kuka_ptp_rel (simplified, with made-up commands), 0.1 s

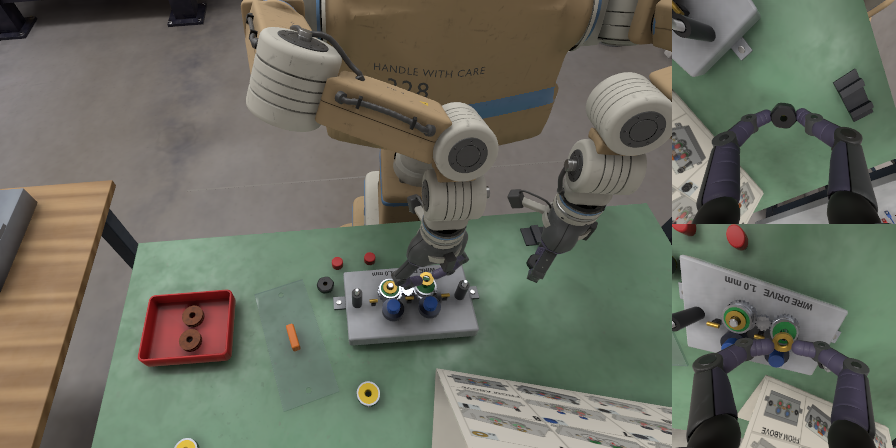R joints 111 -7 -110 86 -69 21 73, 367 -31 72, 0 0 -100, -35 94 0, 18, tips 0 -19 130, 0 16 130. L joints 115 18 -109 115 -70 15 157, 341 154 88, 0 0 -100, -88 48 0, 25, tips 0 21 146, 0 -21 147. Torso joints 482. Base. Camera 702 -147 731, -56 -5 -82, -3 100 -5

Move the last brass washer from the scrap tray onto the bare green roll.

R: PTP_REL {A1 -0.43, A2 -0.21, A3 -0.23, A4 -0.23, A5 0.19, A6 -0.34, A7 -0.01}
R: GRIP(3.1)
L: GRIP(10.2)
